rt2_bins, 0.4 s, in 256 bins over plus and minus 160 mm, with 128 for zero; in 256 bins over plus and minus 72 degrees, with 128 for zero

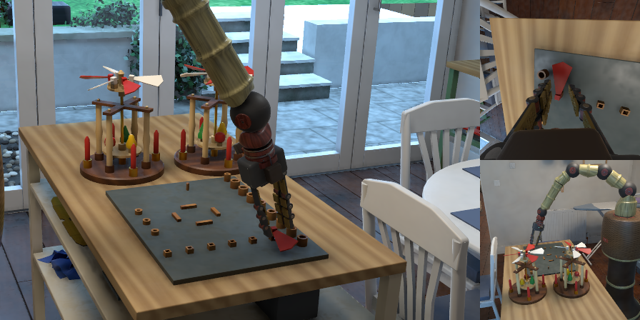R 690 -352 869, 32 0 -95, -95 2 -32, 37. Base. Camera -308 -1543 1561, 56 75 -33, 81 -58 5

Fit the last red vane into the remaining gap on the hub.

0 130 128 121 128 129 128 184 128 128 128
